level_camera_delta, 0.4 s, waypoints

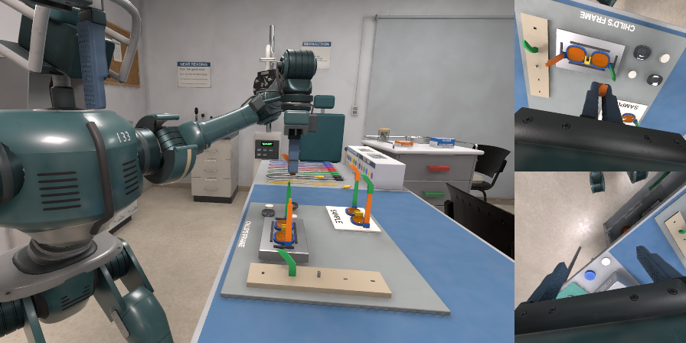R -188 -4 228, 0 100 0, 57 0 82, 110. L 82 129 611, 1 100 -1, 9 1 100, 7. Base. Camera 300, 1 23 97, 100 -3 0

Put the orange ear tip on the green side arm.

R500500500 L496517527501500500493
